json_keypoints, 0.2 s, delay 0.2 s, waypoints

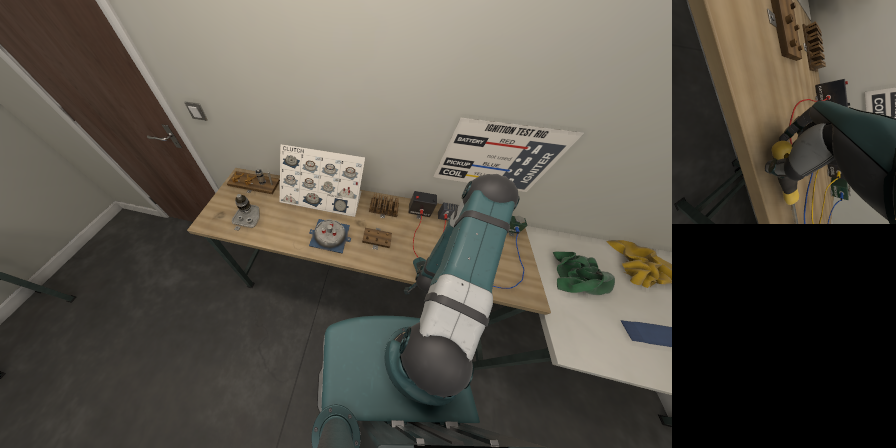R 412 -197 19, 0 -47 -88, 99 11 -6, 21, tips 15 22 125, 15 72 126, 6 44 74. Base. Head 1 54. Camera 13 174 925, 59 1 -81, 2 -100 0
{"arm": {"points": [412.9, -140.4, 125.4, 392.0, -198.8, 20.6, 432.9, -194.3, 18.1], "thumb": [15.1, 21.8, 125.2], "index": [15.1, 72.5, 126.2], "middle": [6.5, 43.6, 74.0]}, "base": [0.0, 0.0, 0.000], "head": [0.017, 0.943]}

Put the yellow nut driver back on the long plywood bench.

{"arm": {"points": [412.9, -140.2, 125.4, 385.1, -199.4, 21.1, 439.7, -193.5, 17.7], "thumb": [15.1, 12.1, 124.5], "index": [14.6, 81.6, 125.5], "middle": [6.5, 43.6, 74.4]}, "base": [-0.1, 0.0, 0.000], "head": [0.015, 0.941]}
